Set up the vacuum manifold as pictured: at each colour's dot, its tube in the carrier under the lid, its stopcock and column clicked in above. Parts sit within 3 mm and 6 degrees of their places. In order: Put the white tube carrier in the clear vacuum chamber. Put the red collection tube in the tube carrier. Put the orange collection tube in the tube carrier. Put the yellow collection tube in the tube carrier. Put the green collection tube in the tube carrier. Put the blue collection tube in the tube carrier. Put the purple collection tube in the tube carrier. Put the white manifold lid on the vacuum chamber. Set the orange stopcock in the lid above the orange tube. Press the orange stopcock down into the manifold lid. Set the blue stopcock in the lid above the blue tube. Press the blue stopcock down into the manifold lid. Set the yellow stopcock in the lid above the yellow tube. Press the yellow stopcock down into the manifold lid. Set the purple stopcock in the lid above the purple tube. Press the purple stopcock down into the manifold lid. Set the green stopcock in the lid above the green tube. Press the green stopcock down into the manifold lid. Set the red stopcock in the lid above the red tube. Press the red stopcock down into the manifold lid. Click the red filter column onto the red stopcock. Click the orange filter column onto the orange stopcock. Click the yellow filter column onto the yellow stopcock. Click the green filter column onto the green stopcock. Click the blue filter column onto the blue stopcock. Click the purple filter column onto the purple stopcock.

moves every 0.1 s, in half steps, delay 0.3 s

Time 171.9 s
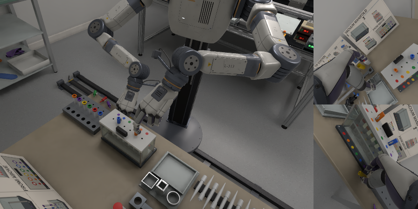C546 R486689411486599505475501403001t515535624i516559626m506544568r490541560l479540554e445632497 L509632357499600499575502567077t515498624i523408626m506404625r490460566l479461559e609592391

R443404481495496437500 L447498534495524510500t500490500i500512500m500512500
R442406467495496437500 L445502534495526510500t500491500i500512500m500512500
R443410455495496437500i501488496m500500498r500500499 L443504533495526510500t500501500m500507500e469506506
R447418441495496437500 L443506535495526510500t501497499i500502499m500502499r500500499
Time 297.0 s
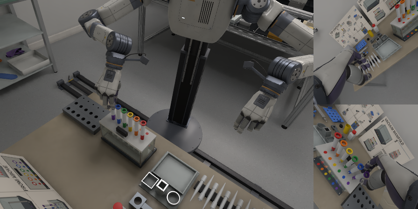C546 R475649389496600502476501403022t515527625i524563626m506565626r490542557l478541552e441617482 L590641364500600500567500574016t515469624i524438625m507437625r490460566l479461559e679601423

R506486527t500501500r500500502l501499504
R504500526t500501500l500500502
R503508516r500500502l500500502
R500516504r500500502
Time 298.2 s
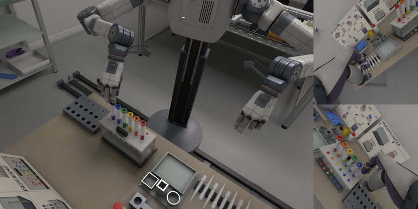C546 R477644393496600500476499403026t515525625i523565624m506567624r490540566l479539559e439615485 L591640364499600500567501574016t515469624i524438625m507437625r490460566l479461559e679601423

R498492502i500505501
R498492500m500499500
Ri500500499
Ri500497499
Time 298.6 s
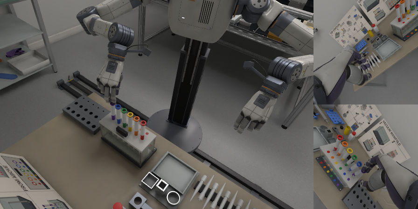C546 R476643394496600502476501403029t515525625i524569626m507569626r490540566l479539559e439614484 L590641364500600500567500574016t515469624i524438625m507437625r490460566l479461559e679601423

hold
hold
R489472513t500489500i500510500m500511500
R478444528
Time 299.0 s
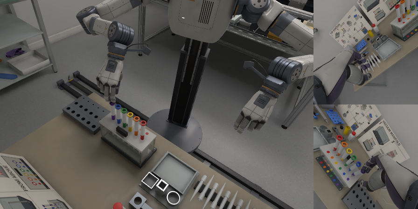C546 R476643394496600502476501403029t515525625i524570625m507568626r490540566l479539559e439614484 L590640364500600500567500574016t515469624i524438625m507437625r490460566l479461559e679601423

R460428547
R451436562
R440442573
R435452579
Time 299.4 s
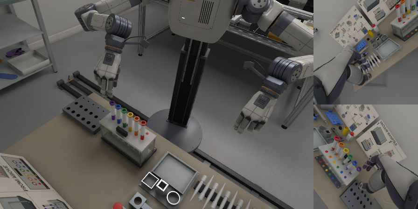C546 R474636397495600502476501403047t515516625i524578626m507578626r490540566l479539560e437612486 L590641364500600500567500574016t515469624i524438625m507437625r490460566l479461559e679601423

R433464581
R435476579
R449498564
R464514543
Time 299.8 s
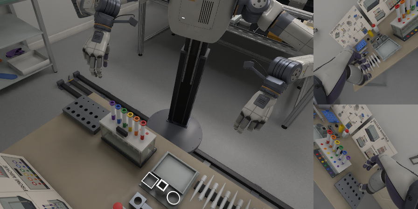C546 R462625412495600502476501403050t515514625i524579625m507579626r490540566l479539560e430604500 L590641364500600500567500574016t515469624i524438625m507437625r490460566l479461559e679601423

R482516521
hold
hold
hold
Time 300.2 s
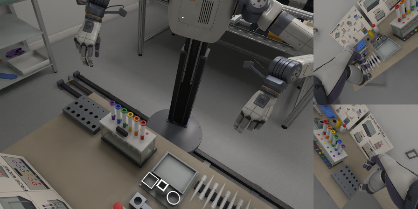C546 R453624424495600502476501403050t515514625i524579625m507579626r490540566l479539560e427598519 L590640364500600500567501574016t515469624i524438625m507437625r490460566l479461559e679601423

hold
hold
R500502500
hold
hold
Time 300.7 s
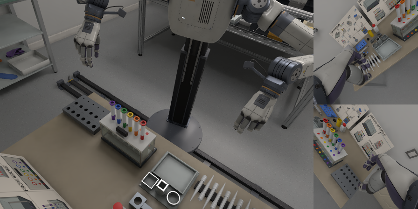C546 R452625424496600503476501403050t515514625i524579625m507579626r490540566l479539560e427597520 L590641364500600500567500574016t515469624i524438625m507437625r490460566l479461559e679601423

hold
hold
hold
hold
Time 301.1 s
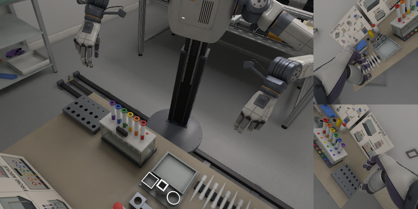C546 R452625424496600503476501403050t515514625i524579625m507579626r490540566l479539560e427597520 L590641364500600500567500574016t515469624i524438625m507437625r490460566l479461559e679601423

hold
hold
hold
hold
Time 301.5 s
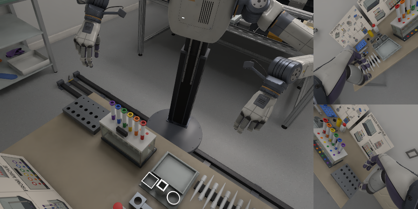C546 R452625424496600503476501403050t515514625i524579625m507579626r490540566l479539560e427597520 L590641364500600500567500574016t515469624i524438625m507437625r490460566l479461559e679601423

hold
hold
hold
hold
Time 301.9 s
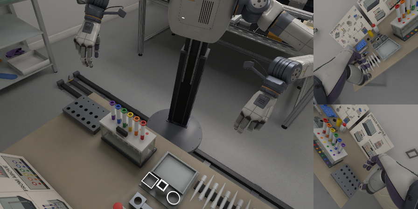C546 R452625424496600503476501403050t515514625i524579625m507579626r490540566l479539560e427597520 L590641364500600500567500574016t515469624i524438625m507437625r490460566l479461559e679601423

done
